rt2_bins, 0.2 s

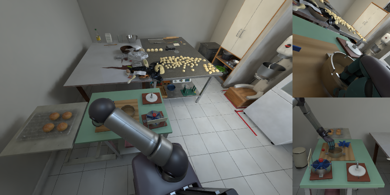R 544 218 42, 19 -28 -94, 53 -78 34, 0, tips 16 38 124, 20 55 126, 4 51 124, -12 51 122, -27 58 109. Base. Camera 18 134 810, 64 -19 -74, -29 -96 0

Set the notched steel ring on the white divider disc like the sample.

0 128 126 150 129 129 130 255 128 128 128 128 128 128 128 128 128 128 128 128 128 128 128 128 128 128
